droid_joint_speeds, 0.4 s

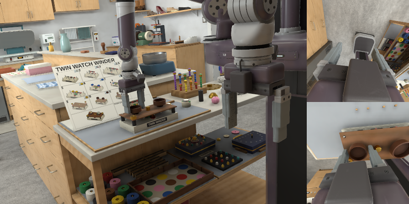R joints 50 54 5 116 -1 5 37, 281 -452 92, 0 0 -100, -100 -7 0, 63. L joints -2 21 32 103 0 24 2, 406 174 195, 0 0 -100, 0 -100 0, 94. Torso joints 794. Base. Camera 842 469 401, -56 -79 -26, -79 60 -10

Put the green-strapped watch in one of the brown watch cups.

[-0.01, 0.00, 0.00, 0.00, -0.01, 0.00, 0.02, 0.28, 0.00, 0.01, 0.00, -0.01, 0.00, 0.01, 0.01, 0.00, 0.000, 0.000, 0.000, 0.000]
